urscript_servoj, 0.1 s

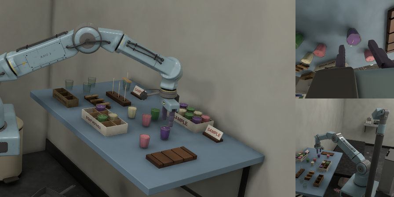R joints 12 57 -4 56 -19 79 -38, 716 -154 81, 0 0 -100, 2 -100 0, 53. Torso joints 515. Base. Camera 20 -1760 806, 34 87 -35, 94 -32 11
servoj([0.2036, 0.9928, -0.0623, 0.9843, -0.3340, 1.3780, -0.6707])
rq_move(68)
set_torso([0.515])
set_base([0.000, 0.000, 0.0000])

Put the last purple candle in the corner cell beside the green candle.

servoj([0.2022, 1.0032, -0.0633, 1.0036, -0.3188, 1.3412, -0.6412])
rq_move(78)
set_base([0.000, 0.000, -0.0003])
